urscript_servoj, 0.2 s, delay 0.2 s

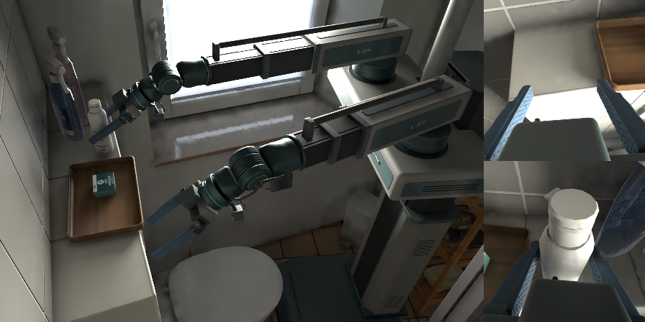R joints -17 128 130 -10 -34 12, 876 61 464, 82 15 -55, 18 -98 1, 57. L joints 23 52 52 16 -38 -20, 704 402 453, 79 15 -60, 19 -98 0, 80. Torso joints 913. Camera 614 931 1126, -11 -74 -67, -99 11 4
servoj([-0.2998, 0.128, 0.130, -0.1755, -0.5948, 0.2043]) # right
rq_move(74) # right
servoj([0.3994, 0.052, 0.052, 0.2772, -0.6686, -0.3474]) # left
rq_move(0) # left
set_torso([0.913])

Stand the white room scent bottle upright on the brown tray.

rq_move(93) # right
